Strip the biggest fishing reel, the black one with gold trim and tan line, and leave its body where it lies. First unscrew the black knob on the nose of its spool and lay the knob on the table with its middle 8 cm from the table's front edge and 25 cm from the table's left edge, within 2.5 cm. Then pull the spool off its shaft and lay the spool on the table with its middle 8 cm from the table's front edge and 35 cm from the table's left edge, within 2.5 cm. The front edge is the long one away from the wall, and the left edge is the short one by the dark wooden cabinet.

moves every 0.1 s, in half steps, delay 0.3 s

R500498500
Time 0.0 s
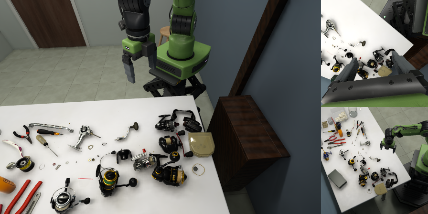C547 R483586368500600500565500576094e512499418

hold
R500500497500504500500
R500500493500510500500
R499502486500516503500
R500506480500522503500
R502508472500528503500
R503510466498534504500e506514471
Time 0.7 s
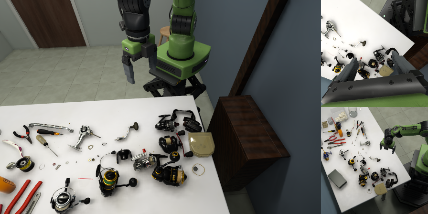C547 R483586366500600500568500573094e512500417

R505512459496540505500e510516466
R506514454496546505500e507520463
R508518450496552505500e506524461
R511522447495556506500e510528459
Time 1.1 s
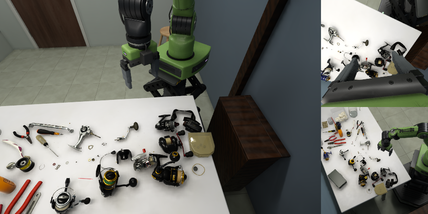C547 R483588360497600500582502556094e512502413

R515522442493558507500e513530456
R520524439491562509500e516532454
R523526436490564507500e520534453
R528530436487566507500e523538454
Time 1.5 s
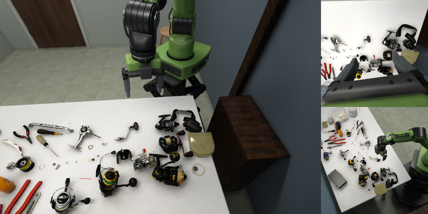C547 R485593347492600499598508516094e514508402

R533532437485568506500e527540456
R539534438484568504500e528544457
R542534438484568504500e532546459
R544534441481568504500e534546461
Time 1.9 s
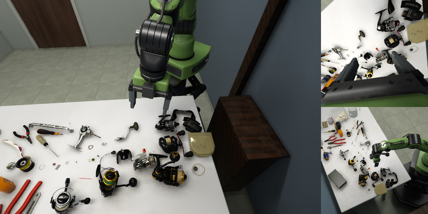C547 R491600334485599497594513469094e519516392

R548536443478566504500e537544466
R552536445477564502500e537546469
R555536450478562501500e539548472
R554534456477558499500e540548474
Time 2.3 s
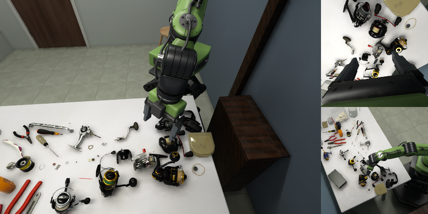C547 R500608321480598492568508427094e526526384

R554534461477554499500
R554532466479550498500
R554530469479548495500
R550528474479542495500
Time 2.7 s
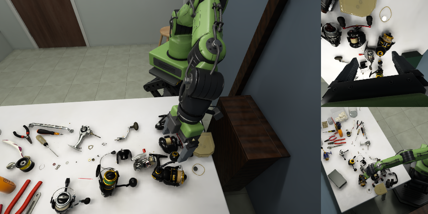C547 R511616310475596487532496405094e534536379

R546526479482538496500
R543522484485532496500e533534494
R537520486485526496500
R529514492488522497500
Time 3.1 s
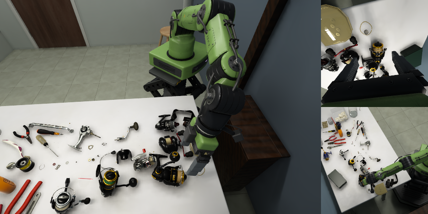C547 R521622305473595483504483401094e538542376

R523510494490518497500
R515506497493512497500
R509504499
hold
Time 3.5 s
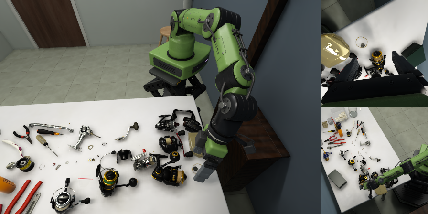C547 R529626301472594479484474405094e544549375

R500498503500500500500
hold
hold
hold
hold
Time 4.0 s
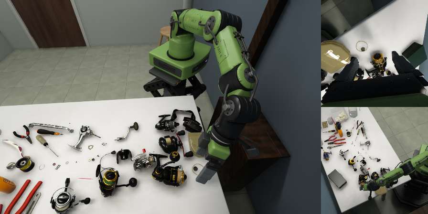C547 R530627301471593479481473406094e545550375

R500494503
hold
R498494504
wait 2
R498500501500500500460
R492512499500500500460
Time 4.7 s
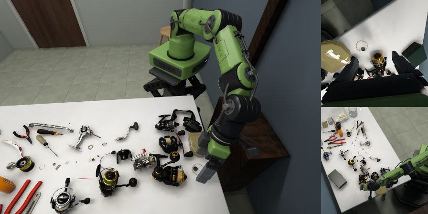C547 R530627301472593479481473406094e545549375

R485524496500500500460
R480530497
R482528496499500498461
R489516498
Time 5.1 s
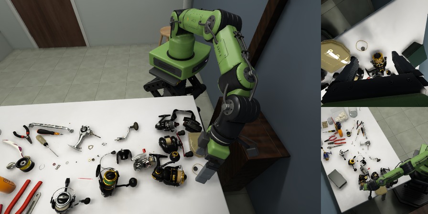C547 R529628301471593479481473406094e544550375

R496504501
R500498503
hold
hold
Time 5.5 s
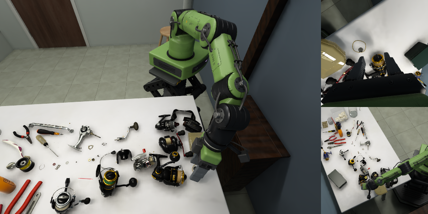C547 R526633300472594479481473406054e542554373

hold
R493498493495516496482
R484502485490534493500
R482506481486544488500
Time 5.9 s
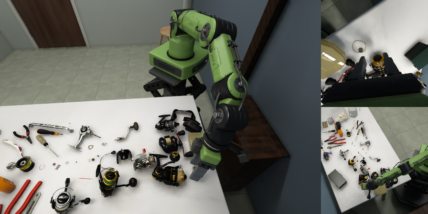C547 R526634300472594478481473406048e542554373

R483510483485544486500
R484512485486542488500
R485516489489534491500
R490516493494520495500
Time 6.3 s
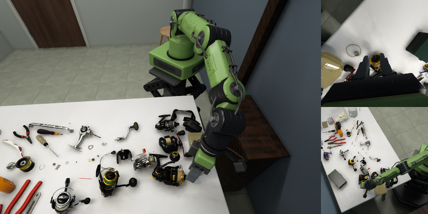C547 R523635296473594478454467417030e538560372

R492512496
R494506499
hold
hold
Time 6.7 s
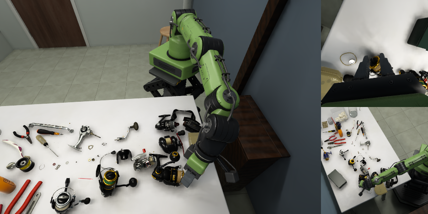C547 R520639294474594478440466428030e535567370

hold
R501496502
R501496502500500500486
hold
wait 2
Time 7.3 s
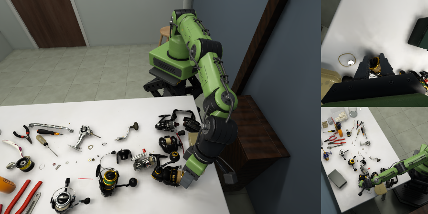C547 R520639294473594478440466428030e535568370

hold
hold
R500500503500498500508
R505492506502484503500
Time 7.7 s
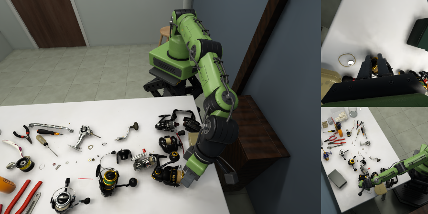C547 R520639294473594478440466428017e535568370

R508484511506468508500
R509486516510456507500
R506494518515448507500
R506502518516444506500
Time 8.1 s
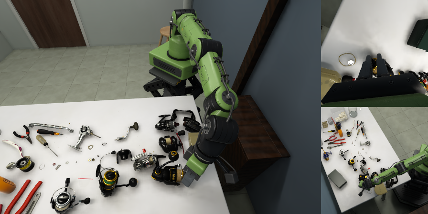C547 R520639294473594477443466425016e535566370

R506502518516448506500
R502500513510466503500
hold
R500496503
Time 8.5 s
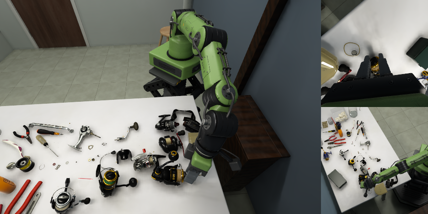C547 R522638297477594477475471407025e536558372

hold
R501498504500500500500
R502500513502492499500
R501502522502486499500
R499508516500488500500
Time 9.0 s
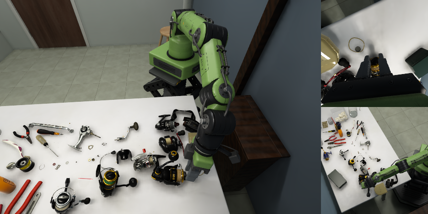C547 R523638299479595478490475404025e536557372

R500514503
R498518497
R496516498
R498514501
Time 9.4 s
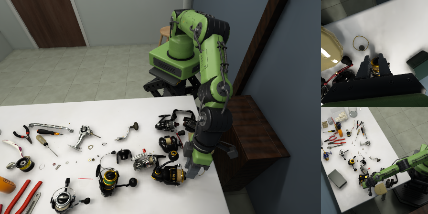C547 R523639301481595477497476403025e537553373

R500514503
hold
R500498503
R500484503
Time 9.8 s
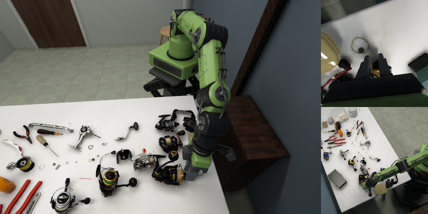C547 R522643300481595477497476403025e536557372

R501470502
R501466504
R498472511e509478506
R494482519
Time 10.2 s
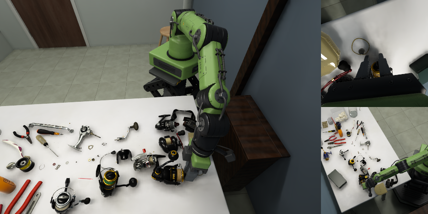C547 R522643300481595477497476403025e536557372

R490494524
R493504517
R495510506
R499506496
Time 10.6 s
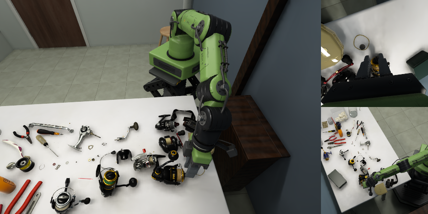C547 R522638302481595477497476403025e538552373

R499504491
R499504486
R498506484
R497506490
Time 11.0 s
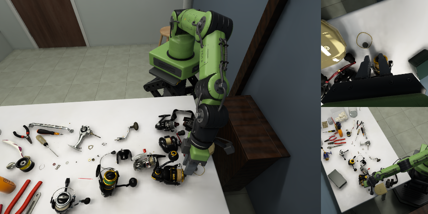C547 R521639304481595476497475403025e538551374

R500504497
R504496502
R508488504
R508488504
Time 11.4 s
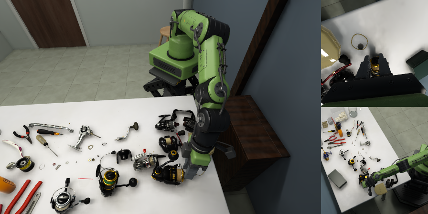C547 R521639300480595476497475403025e537554372

hold
hold
hold
R500498507500498500500
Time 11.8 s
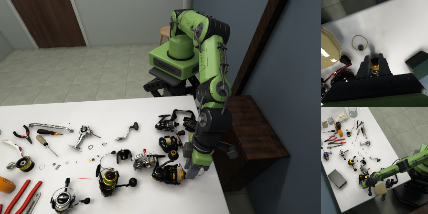C547 R522638300481595477497476403025e537554373

R502502513
R503508508500498500500
R499514498
R496516495
R497516500
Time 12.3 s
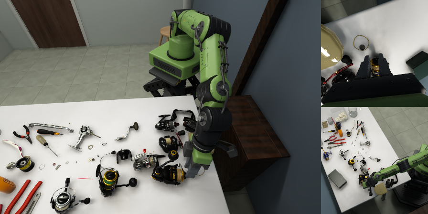C547 R523639302481595477498476403025e538553373

R500514503
R498514504
hold
R500498503
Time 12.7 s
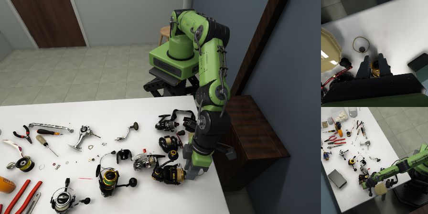C547 R523642301481595477498476403025e537556372

R501484502
R500470500
R500466503
R498470511
